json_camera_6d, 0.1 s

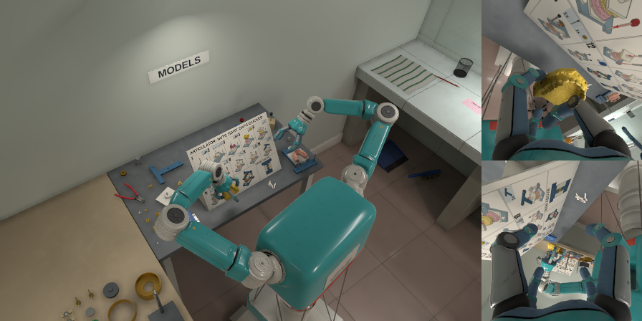R 193 -74 1708, -58 76 31, 30 54 -79, 94, tips 0 -54 123, 53 0 124, 0 54 123, -54 0 124. L -49 128 1645, 30 43 85, -57 -63 52, 20, tips 0 -23 85, 40 0 124, 0 -56 123, -40 0 124. Base. Camera 1474, 2 -64 -77
{"right": {"position": [0.193, -0.074, 1.708], "rotation": [0.762, 0.362, 0.537, 0.296, 0.542, -0.786], "gripper": 0.094, "thumb": [0.000, -0.054, 0.123], "index": [0.053, 0.000, 0.124], "middle": [0.000, 0.054, 0.123], "ring": [-0.054, 0.000, 0.124]}, "left": {"position": [-0.049, 0.128, 1.645], "rotation": [-0.765, 0.643, -0.051, -0.568, -0.634, 0.525], "gripper": 0.020, "thumb": [0.000, -0.023, 0.085], "index": [0.040, 0.000, 0.124], "middle": [0.000, -0.056, 0.123], "ring": [-0.040, 0.000, 0.124]}, "base": [0.000, 0.000, 0.000]}

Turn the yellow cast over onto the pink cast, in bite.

{"right": {"position": [0.163, -0.077, 1.675], "rotation": [0.667, 0.560, 0.492, 0.279, 0.425, -0.861], "gripper": 0.095, "thumb": [0.000, -0.053, 0.123], "index": [0.054, 0.000, 0.124], "middle": [0.000, 0.054, 0.123], "ring": [-0.054, 0.000, 0.123]}, "left": {"position": [-0.039, 0.103, 1.633], "rotation": [-0.707, 0.700, 0.095, -0.560, -0.638, 0.529], "gripper": 0.019, "thumb": [0.000, -0.023, 0.085], "index": [0.029, 0.000, 0.123], "middle": [0.000, -0.056, 0.123], "ring": [-0.029, 0.000, 0.122]}, "base": [0.000, 0.000, 0.000]}
